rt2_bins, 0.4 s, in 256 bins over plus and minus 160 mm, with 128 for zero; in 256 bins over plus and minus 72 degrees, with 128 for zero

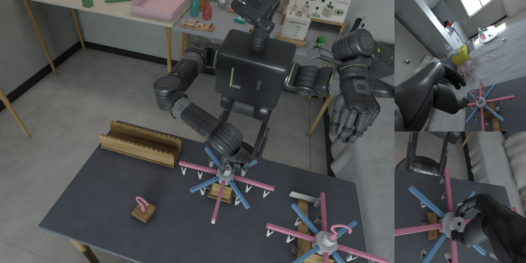R 485 54 147, 17 -10 -98, -86 47 -20, 32, tips 15 23 124, 24 70 126, 6 70 125, -10 40 66, -21 39 59. L 466 298 419, 34 7 -94, -87 -37 -34, 23, tips 15 -27 125, 24 -65 126, 7 -66 125, -10 -40 66, -22 -39 59. Base. Camera 1001 114 861, -64 -23 -73, -39 92 6

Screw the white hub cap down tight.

0 129 129 128 128 127 100 215 129 136 125 127 123 127 128 124 126 128 128 126 128 128 128 128 128 128 128 128 128 192 128 128 128 128 128 128 128 128 128 128 128 128 128 128 128 128 128 128
